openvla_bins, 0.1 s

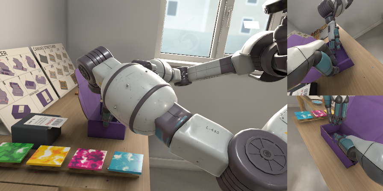R -54 114 934, 19 98 11, -82 22 -53, 37, tips 73 128 92, 38 177 119, 8 193 121. L -132 85 766, -10 93 34, 0 34 -94, 11, tips 21 -36 153, 25 -67 154, 5 -68 152. Base. Camera 1227, 10 -95 -28

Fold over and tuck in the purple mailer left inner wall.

128 128 128 128 128 128 47 128 128 128 128 128 128 128 128 128 124 121 113 138 128 127 68 128 129 129 129 126 128 128 126 129 128 128 128
